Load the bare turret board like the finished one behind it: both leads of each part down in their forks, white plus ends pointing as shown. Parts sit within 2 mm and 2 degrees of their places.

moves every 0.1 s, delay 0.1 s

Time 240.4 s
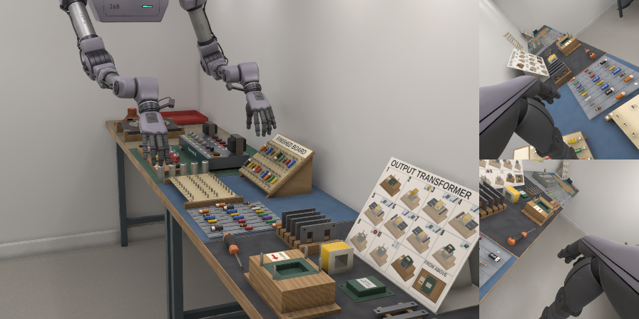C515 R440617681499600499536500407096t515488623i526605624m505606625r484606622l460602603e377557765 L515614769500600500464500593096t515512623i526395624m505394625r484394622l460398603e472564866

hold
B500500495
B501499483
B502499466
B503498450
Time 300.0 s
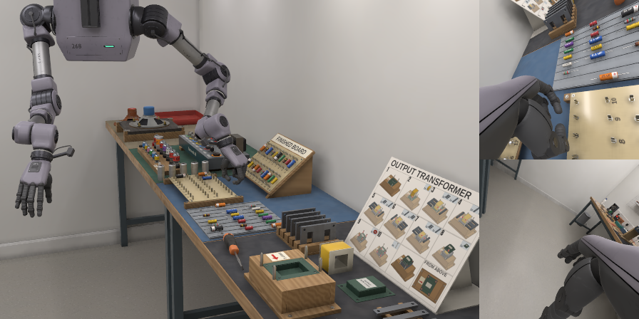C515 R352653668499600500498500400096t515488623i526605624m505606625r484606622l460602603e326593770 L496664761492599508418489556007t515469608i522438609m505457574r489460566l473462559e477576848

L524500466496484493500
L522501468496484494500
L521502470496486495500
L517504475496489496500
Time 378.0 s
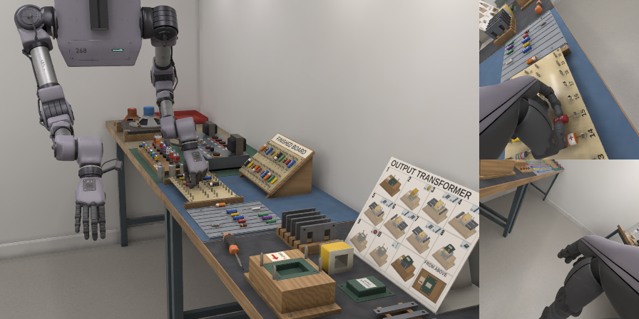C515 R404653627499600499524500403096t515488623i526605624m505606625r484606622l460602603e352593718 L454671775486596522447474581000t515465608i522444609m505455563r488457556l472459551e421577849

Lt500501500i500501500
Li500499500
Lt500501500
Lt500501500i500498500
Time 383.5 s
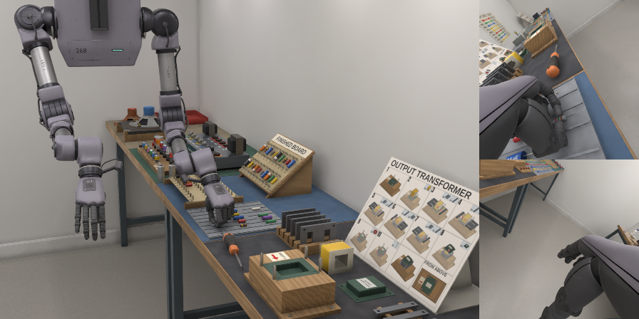C515 R404653627499600499524500403096t515488623i526605624m505606625r484606622l460602603e352593718 L483676687500600500446501584000t516463608i522444609m505456574r489460566l473462560e438607779

Lt500499498i500502498m500500499r500500498l500500499
Lt501496497i500504497m500500497r500500497l500500497
hold
L500498500t501494498i500505498m500500497r500500497
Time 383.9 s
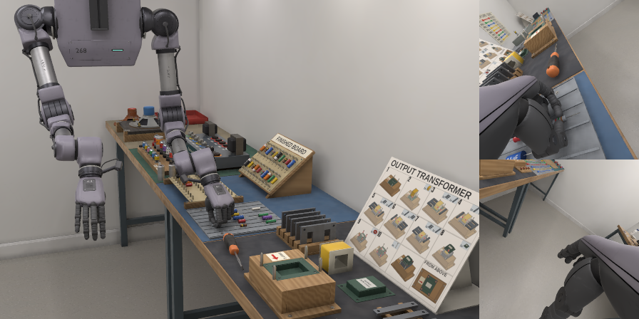C515 R404653627499600500524500403096t515488623i526605624m505606625r484606622l460602603e352593718 L483676687500600500446500584000t516463608i522445609m505456573r489460565l473462558e438607779

L500495500i500506497m500500497r500500497l500500498
L500490500m500500497l500500498
L500485500m500500497r500500497l500500498
L500481502m500500497l500500498
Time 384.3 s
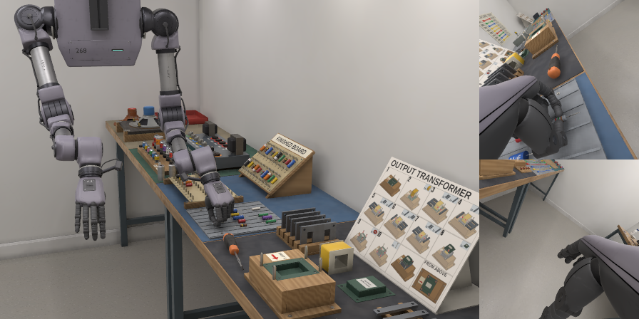C515 R404653627499600500524500403096t515488623i526605624m505606625r484606622l460602603e352593718 L483674687500600500446501584000t515463608i522445609m505456569r489460561l473462556e438607780

L498477506
L496479514501500501500m500500497r500499497l500499498
L492487525503500502500
L489494535503500502500
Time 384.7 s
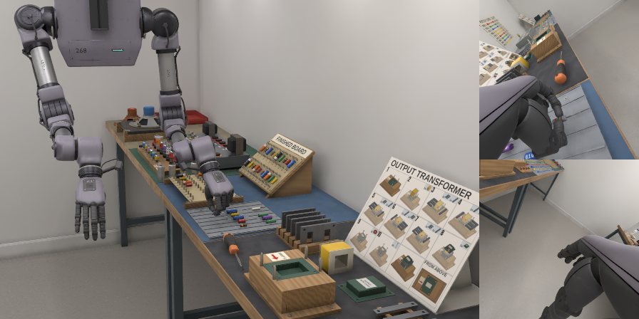C515 R404653627499600500524500403096t515488623i526605624m505606625r484606622l460602603e352593718 L482666690500600500446500584000t515463608i522445609m505456566r488459559l473462553e437607785

L487498542503500502500m500499498r500499499l500499499
L486500546504499502500
L485501549504499502500
L484501552505500502500r500499499l500499499
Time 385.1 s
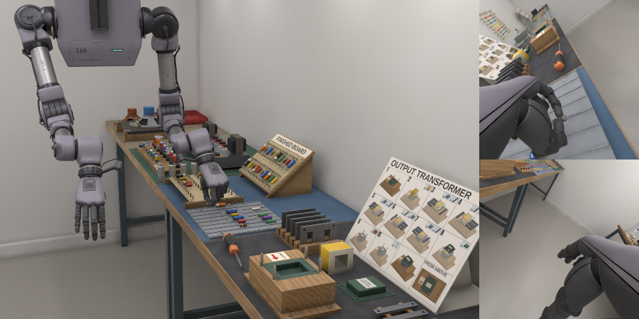C515 R404653627499600500524500403096t515488623i526605624m505606625r484606622l460602603e352593718 L477664706497600504445495584000t515463608i522445609m505455563r488458556l472461552e434606799

L484501553505500502500
L484500553504499503500
L484500553504499503500
L484500553504500503500
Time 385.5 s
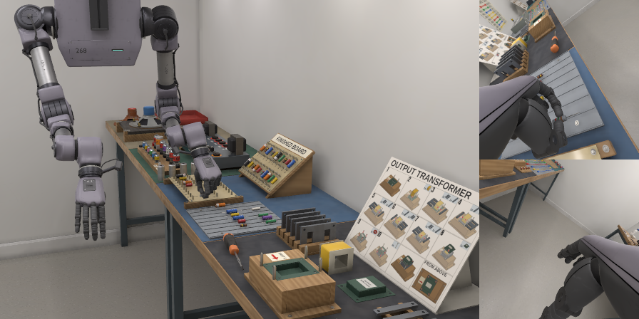C515 R404653627499600500524500403096t515488623i526605624m505606625r484606622l460602603e352593718 L470664728494599510445488583000t515463608i522445609m505455563r488457555l472460551e429601818

L484500552505500502500
L484501551505500502500
L485501546504499502500
L488502540503499502500
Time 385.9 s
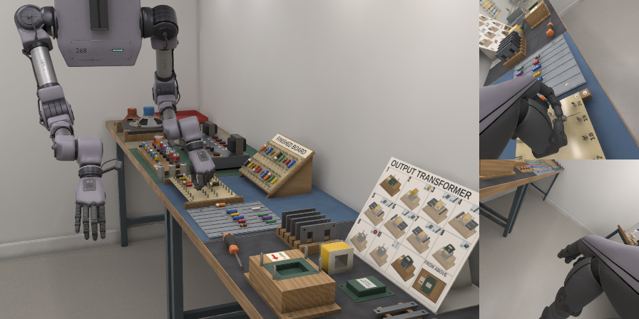C515 R404653627499600500524500403096t515488623i526605624m505606625r484606622l460602603e352593718 L463664750491598516445481582000t515463608i522445609m505455563r488457555l472460551e424591835

L490503533503500502500
L493505525
L495505516502500501500
L497505510
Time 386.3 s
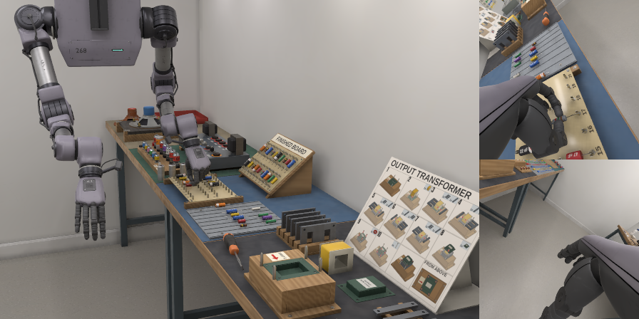C515 R404653627499600500524500403096t515488623i526605624m505606625r484606622l460602603e352593718 L458665764489597520445477581000t515463608i522445609m505455563r488457555l472460551e422582844

hold
hold
hold
hold
L499502504501500500500
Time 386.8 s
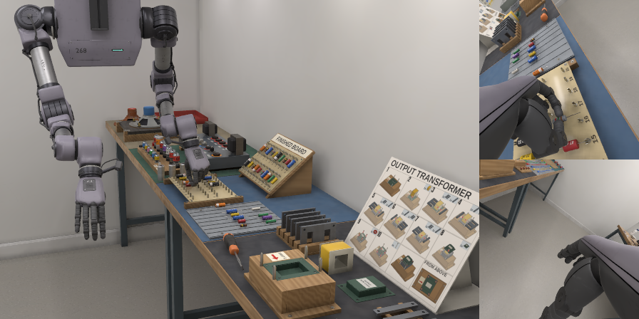C515 R404653627499600499524500403096t515488623i526605624m505606625r484606622l460602603e352593718 L457667767488597521445476580000t515463608i522445609m505455563r488457555l472460551e421581845

L497505507502500500500
L497506506
L499505502
L500504500
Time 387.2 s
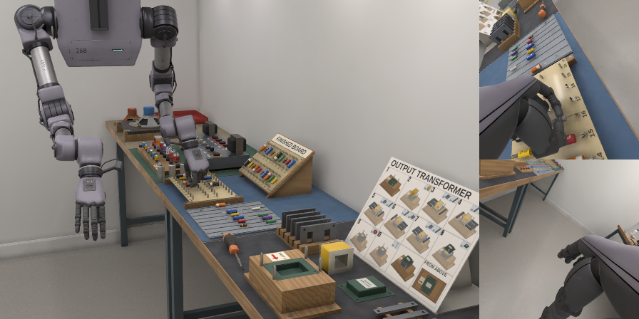C515 R404653627499600500524500403096t515488623i526605624m505606625r484606622l460602603e352593718 L456668769488597523445474580000t515463608i522445609m505455563r488457555l472460551e420581845

L500504500
L500504500
L500505500i499507496
L500504500
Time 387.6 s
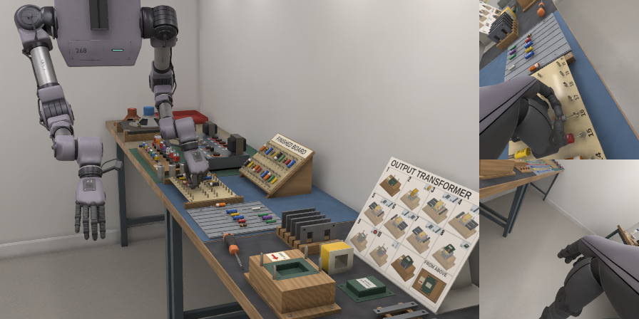C515 R404653627499600499524500403096t515488623i526605624m505606625r484606622l460602603e352593718 L456670769488597523445474580000t515463608i522445609m505455563r488457555l472460551e420582845

L500504500
hold
hold
hold
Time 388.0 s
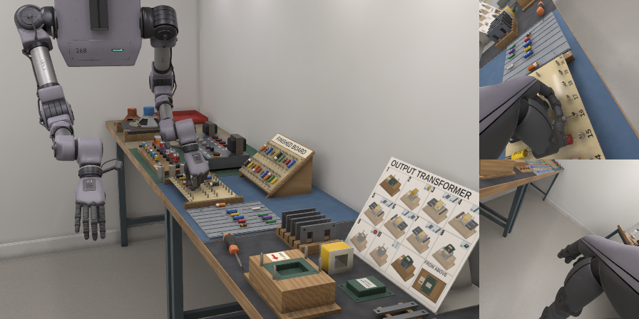C515 R404653627499600499524500403096t515488623i526605624m505606625r484606622l460602603e352593718 L456671769488597523445475580000t515463608i522446609m505455563r488457555l472460551e420582844

Lt501497499i500503498
Lt500501500i500500499
Li500499500
Lt500501500i500499500
Lt500501500i500498500
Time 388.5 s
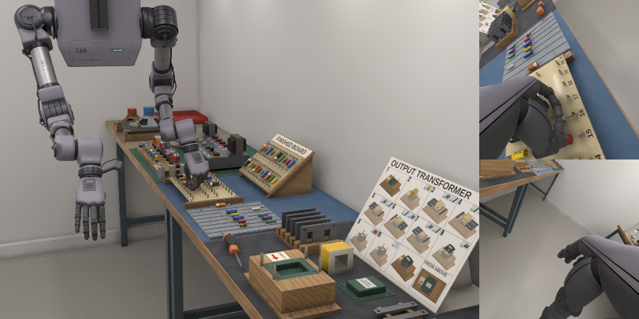C515 R404653627499600499524500403096t515488623i526605624m505606625r484606622l460602603e352593718 L456671769488597523445475580000t515464608i522445609m505455563r488457555l472460551e420582844

Lt500502500
Lt500503500i500496501
Li500495501
Lt500501500
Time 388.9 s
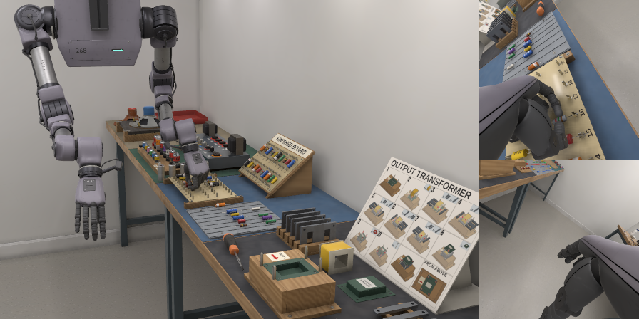C515 R404653627499600499524500403096t515488623i526605624m505606625r484606622l460602603e352593718 L456671769488597523445475580001t515466608i522444608m505455563r488457555l472460551e420582844

Li500495501
L500498499
L500495499i500496502
L500489499500499500500m500500501r500501501l500500501
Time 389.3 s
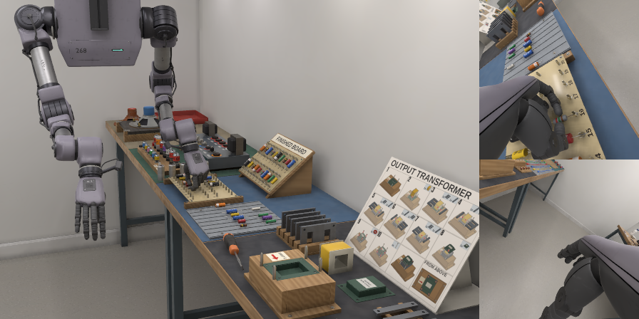C515 R404653627499600500524500403096t515488623i526605624m505606625r484606622l460602603e352593718 L456671769488597523445475580004t515467608i522440609m505455563r488457555l472460551e420582844

L501482499i500501500m500501505r500501505l500501504
L507481494500498499500m500502507r500503506l501502505
L517487486499495497500m500501508r500503507l501502506
L527494478498492496500m500500506r500501505
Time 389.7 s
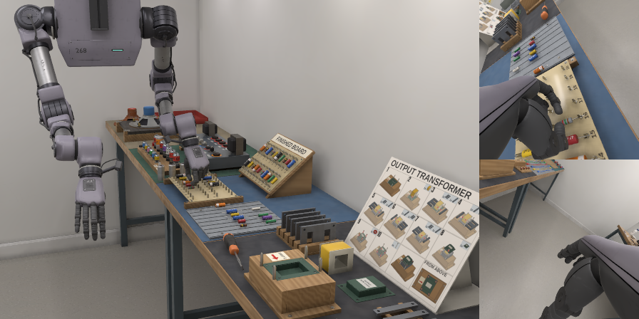C515 R404653627499600500524500403096t515488623i526605624m505606625r484606622l460602603e352593718 L457665768488597523444475579004t515467608i522439610m505457567r488459560l473461554e421580846

L533498473497490496500m500499504r500500504l500500503
L538500469496488495500
L540500467496487495500m500500501l500500501
L541500466496487494500r500500501
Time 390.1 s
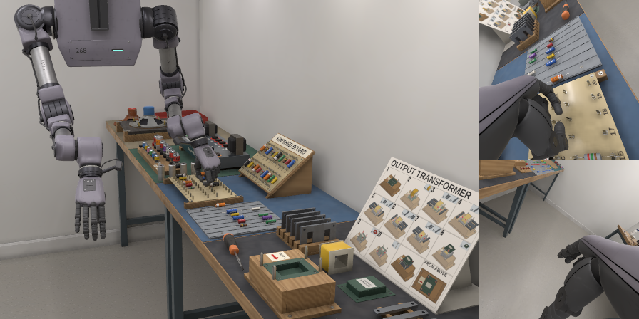C515 R404653627499600499524500403096t515488623i526605624m505606625r484606622l460602603e352593718 L470663757491598517432481571004t515467608i522440610m505456573r489460565l473462559e432587840

L542499465496487494500
L541500465496487495500
L542500465496487495500
L541500467496487496500
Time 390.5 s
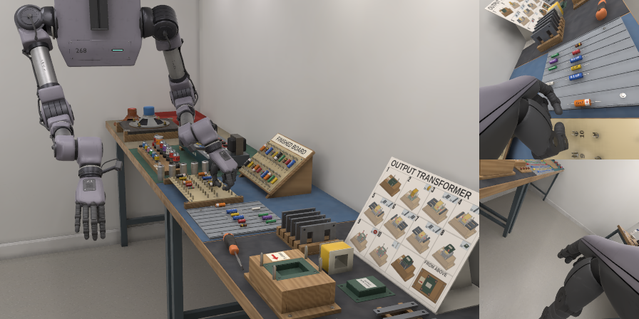C515 R404653627499600499524500403096t515488623i526605624m505606625r484606622l460602603e352593718 L488663743495599510419490558004t515467608i522440610m505457574r489460566l473462559e445594828

L541499466495487496500
L541499466495486496500
L539500468496487496500
L535502471496489496500
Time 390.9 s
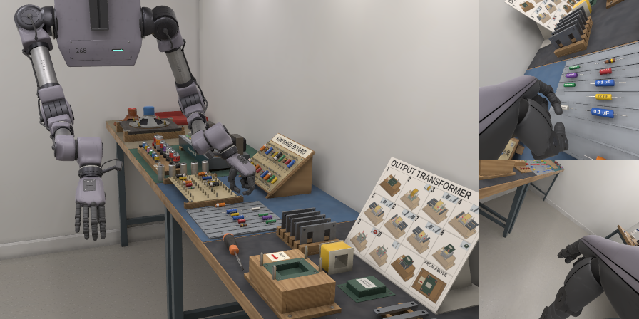C515 R404653627499600499524500403096t515488623i526605624m505606625r484606622l460602603e352593718 L506663729499600503409498541004t515467608i522440610m505457574r489460566l473462559e454599813

L531504474496490497500
L523506481497492498500
L515507488498495498500
L508506494
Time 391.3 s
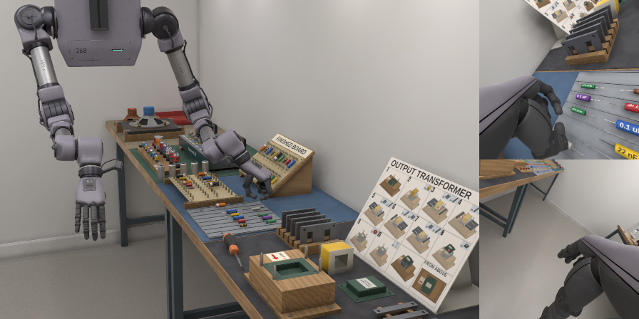C515 R404653627499600499524500403096t515488623i526605624m505606625r484606622l460602603e352593718 L519665718503600499404503528004t515467608i522440610m505457574r489460566l473462559e459602799

hold
L500501499
hold
hold
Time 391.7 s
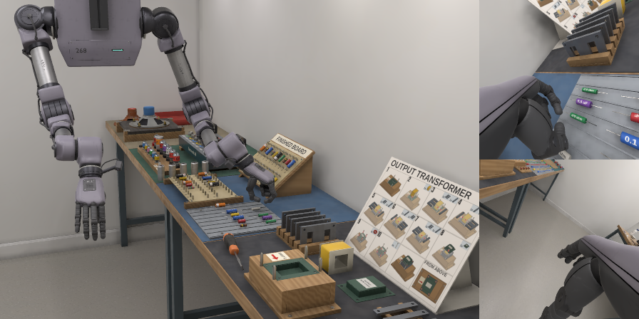C515 R404653627499600499524500403096t515488623i526605624m505606625r484606622l460602603e352593718 L521666717504600498404504526004t515467608i522440610m505457574r489460566l473462559e459602797

hold
L501502498500499500500t500502500i500498500
L502505495t500505500i500495500
L504509491
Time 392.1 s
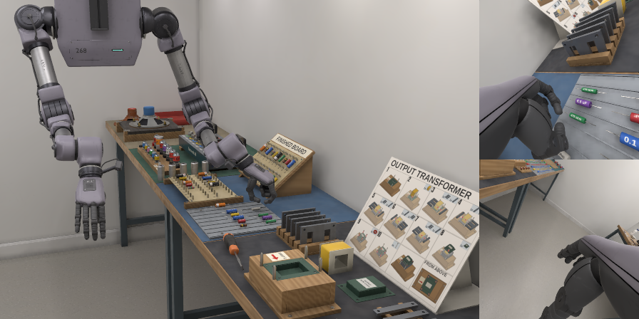C515 R404653627499600500524500403096t515488623i526605624m505606625r484606622l460602603e352593718 L521667716504600498403505525005t515468608i522439610m505457574r489460566l473462559e459602796

L505511490499499501500
L504512491
L503513493
L501512496
